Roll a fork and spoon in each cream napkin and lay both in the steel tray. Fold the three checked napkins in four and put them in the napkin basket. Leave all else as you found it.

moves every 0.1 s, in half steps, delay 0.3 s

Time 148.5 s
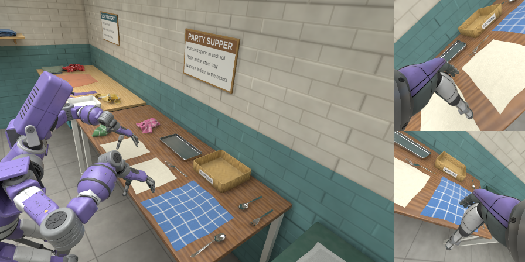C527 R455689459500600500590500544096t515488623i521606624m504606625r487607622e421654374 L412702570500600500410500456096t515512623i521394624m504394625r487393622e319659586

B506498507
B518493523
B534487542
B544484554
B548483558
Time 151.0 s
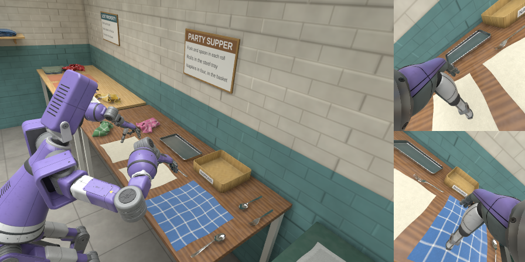C527 R478689493500600500578500562096t515488623i521606624m504606625r487607622e463654403 L412702592500600500422500438096t515512623i523394624m506394625r490460572e317659588

Ri501500500r500495501
Rm501500500r500472499
Ri502500500m502500500r501440477
Rr502443452
Rr506470453
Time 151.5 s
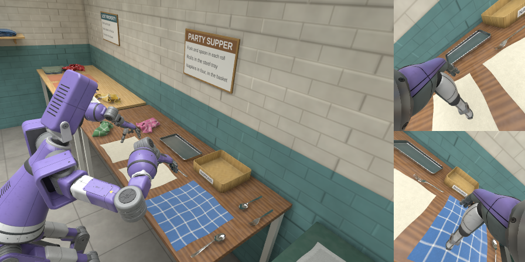C527 R478689493500600500578500562096t515488623i522605624m504606625r487603622e463654403 L412702592500600500422500438096t515512623i523394624m506394625r490460566e317659588

Rr502494470
Rr500500490
Rr500500495
R504500495500502500500t500504501i500493501m500496500 L507500498t500496501i500507501m500504500
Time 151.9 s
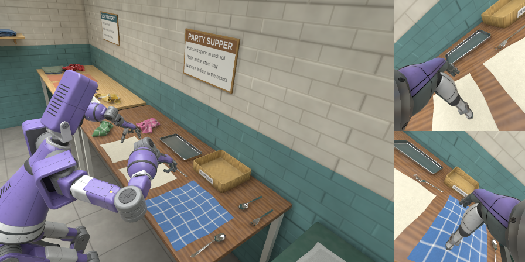C527 R478689493500600500578500562096t515488623i523606624m506606625r490540574e463654403 L412702592500600500422500438096t515512623i523394624m506394625r490460566e317659588

R514500486500508500500t500510501i500487501m500490500 L521500494t500490501i500513501m500510500
R527500473500516500500t500511501i500486500m500488500 L539500488500502500500t500489501i501514500m500512500
R540502458500522500500t500513500i501489500m500488500 L556500482t500487500i501511500m500512500
R547504448500528500500t500512500i501488500m500488500 L569502476500502500500t500488500i500512500m500512500
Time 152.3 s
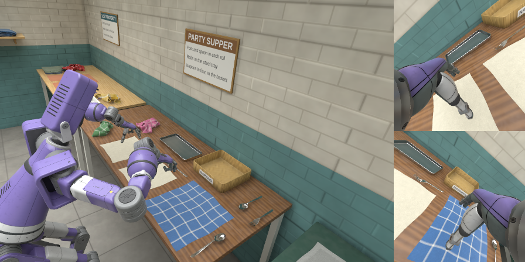C527 R479689492500600500579500561096t515490624i523600625m506604625r490540567e463654402 L413702592500600500422500438096t515510624i523400625m506396625r490460566e319659588

R553504445500530500500t500512500i500487500m500488500 L576502474500502500500t500488500i500513500m500512500
R553504445500532500500t500513500i500488500m501488500 L576502474500504500500t500487500i500512500m500512500
R554504443500534500500t500511500i500489500m501488500 L576502474t500489500i500511500m500512500e580496493
R553506445498534499500t500510500i500495500m500488500 L573504474501504498500t500490500i500505500m500512500e576494490
